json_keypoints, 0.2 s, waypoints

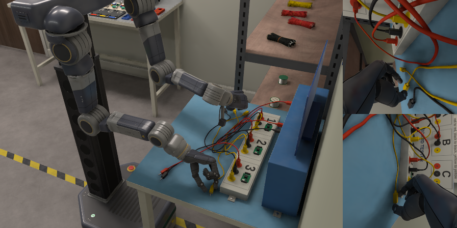R 569 -232 19, 49 -47 -74, 70 72 1, 10, tips 15 30 124, 15 67 126, 6 43 74, -10 40 66, -21 40 59. L 508 212 24, -32 58 -75, -87 -49 0, 9, tips 15 -30 124, 16 -64 125, 6 -43 74, -10 -40 66, -22 -39 60. Base. Camera 850 -964 896, -39 70 -59, 89 45 -5
{"right": {"points": [511.0, -176.6, 107.7, 558.8, -243.1, 18.8, 579.6, -221.6, 19.0], "thumb": [15.4, 30.1, 124.4], "index": [14.6, 66.7, 126.2], "middle": [6.4, 43.3, 74.1], "ring": [-9.7, 40.0, 66.0], "little": [-21.0, 39.5, 59.3]}, "left": {"points": [547.0, 142.6, 113.4, 495.6, 205.5, 23.9, 520.5, 219.5, 24.0], "thumb": [15.4, -30.3, 124.0], "index": [15.6, -64.1, 125.1], "middle": [6.1, -43.5, 73.8], "ring": [-9.7, -40.4, 65.9], "little": [-21.5, -38.8, 59.5]}, "base": [0.0, 0.0, 0.000]}

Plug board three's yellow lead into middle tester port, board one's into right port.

{"right": {"points": [496.8, -177.2, 104.6, 544.8, -242.9, 15.3, 564.0, -223.0, 15.3], "thumb": [15.4, 30.3, 124.4], "index": [15.5, 63.1, 125.5], "middle": [6.4, 43.2, 73.7], "ring": [-9.7, 40.1, 65.5], "little": [-20.8, 39.5, 59.4]}, "left": {"points": [546.8, 142.5, 106.1, 495.1, 205.4, 16.8, 520.4, 219.6, 16.9], "thumb": [15.5, -30.1, 124.1], "index": [15.5, -63.9, 125.0], "middle": [5.7, -43.8, 73.1], "ring": [-9.7, -40.2, 65.6], "little": [-21.5, -39.3, 59.7]}, "base": [0.1, 0.1, 0.000]}
